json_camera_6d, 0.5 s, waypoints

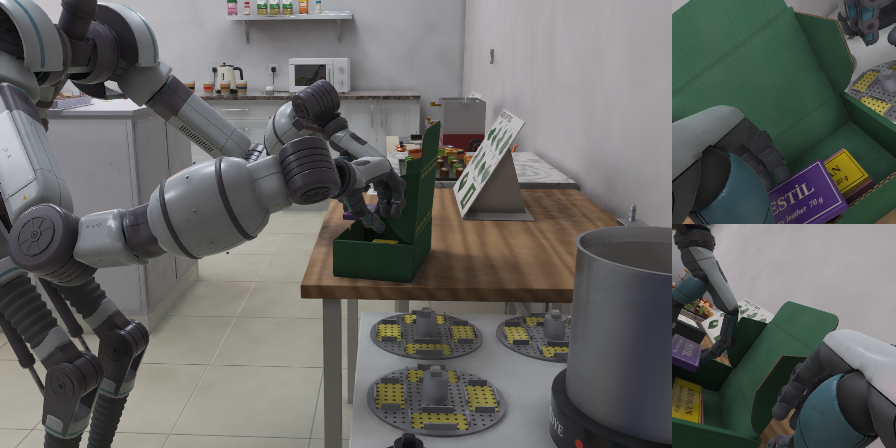R 85 -15 1233, 37 69 63, 54 -71 46, 16, tips 21 40 153, 30 76 155, 6 76 154. L 61 -41 1478, 3 97 24, -93 -6 37, 53, tips 21 -22 153, 30 -95 154, 6 -95 154. Base. Camera 492, -1 -97 -25
{"right": {"position": [0.085, -0.015, 1.233], "rotation": [-0.760, -0.170, 0.628, 0.537, -0.708, 0.459], "gripper": 0.016, "thumb": [0.021, 0.040, 0.153], "index": [0.030, 0.076, 0.155], "middle": [0.006, 0.076, 0.154]}, "left": {"position": [0.061, -0.041, 1.478], "rotation": [-0.374, 0.229, -0.899, -0.927, -0.063, 0.370], "gripper": 0.053, "thumb": [0.021, -0.022, 0.153], "index": [0.030, -0.095, 0.154], "middle": [0.006, -0.095, 0.154]}, "base": [0.000, 0.000, 0.000]}

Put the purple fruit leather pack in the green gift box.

{"right": {"position": [0.090, -0.016, 1.235], "rotation": [-0.755, -0.167, 0.634, 0.540, -0.708, 0.456], "gripper": 0.016, "thumb": [0.022, 0.040, 0.153], "index": [0.030, 0.076, 0.155], "middle": [0.006, 0.077, 0.154]}, "left": {"position": [0.099, 0.027, 1.447], "rotation": [-0.299, 0.232, -0.925, -0.953, -0.035, 0.300], "gripper": 0.038, "thumb": [0.022, -0.034, 0.152], "index": [0.030, -0.088, 0.154], "middle": [0.006, -0.091, 0.152]}, "base": [0.000, 0.000, 0.000]}
